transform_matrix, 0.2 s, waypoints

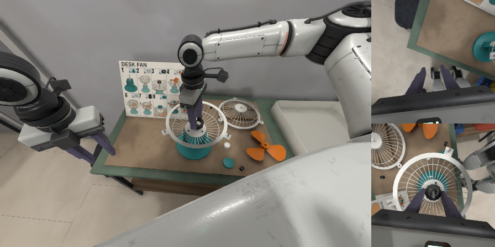R 427 -184 194, -9 -9 -99, -72 70 0, 54. L 387 156 221, 0 0 -100, 7 -100 0, 49. Base. Head -21 51. Camera 141 -27 580, 58 -22 -78, -36 -93 0
right matrix: -0.692 -0.716 -0.092 0.427 -0.710 0.698 -0.090 -0.184 0.128 0.003 -0.992 0.194; gripper: 0.054
left matrix: 0.997 0.071 0.002 0.387 0.071 -0.997 0.000 0.156 0.002 0.000 -1.000 0.221; gripper: 0.049
base: 0.000 0.000 0.000
head: -0.367 0.895

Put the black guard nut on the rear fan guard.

right matrix: -0.695 -0.713 -0.087 0.428 -0.708 0.701 -0.087 -0.184 0.124 0.001 -0.992 0.184; gripper: 0.044
left matrix: 0.997 0.072 0.005 0.387 0.072 -0.997 -0.012 0.155 0.004 0.012 -1.000 0.221
